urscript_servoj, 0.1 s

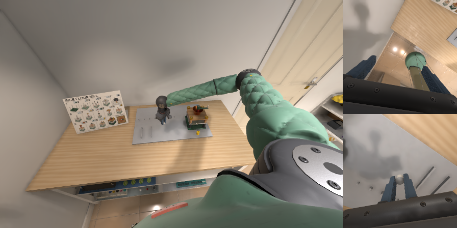R joints 79 50 -106 107 -105 68 37, 702 -244 116, 0 0 -100, -41 91 0, 19. L joints -1 112 14 112 115 -92 26, 588 556 633, 0 0 -100, 0 -100 0, 110. Torso joints 909. Base. Head -26 45. Camera 136 -33 811, 63 -32 -71, -44 -90 0
servoj([1.3816, 0.8720, -1.8573, 1.8685, -1.8327, 1.1910, 0.6447]) # right
rq_move(211) # right
servoj([-0.0260, 1.9627, 0.2404, 1.9571, 2.0087, -1.6015, 0.4473]) # left
rq_move(0) # left
set_torso([0.909])
set_base([0.000, 0.000, 0.0000])
set_head([-0.4565, 0.7788])

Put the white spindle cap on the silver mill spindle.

servoj([1.4042, 0.9536, -1.8346, 1.9084, -1.8106, 1.2224, 0.7123]) # right
rq_move(255) # right
servoj([-0.0282, 1.9631, 0.2404, 1.9551, 2.0085, -1.6009, 0.4456]) # left
set_base([0.000, 0.000, -0.0001])
